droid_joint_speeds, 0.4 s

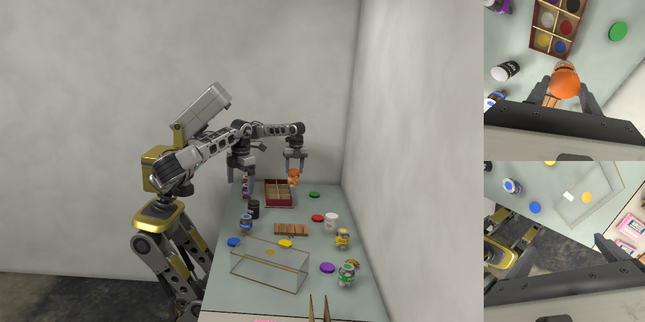R joints 141 53 -107 108 126 -104 5, 350 -231 341, 0 0 -100, 77 -63 0, 110. L joints 94 54 -78 88 92 -105 -35, 480 309 205, 0 0 -100, 94 34 0, 55. Torso joints 317. Base. Camera 680 -1537 938, -23 91 -35, 97 25 2

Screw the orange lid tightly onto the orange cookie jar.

[-0.17, -0.64, 0.08, -0.24, -0.01, -0.11, -0.70, 0.00, -0.02, -0.10, 0.03, 0.00, -0.01, -0.01, 1.35, 0.59, -0.001, 0.000, 0.000, 0.000]
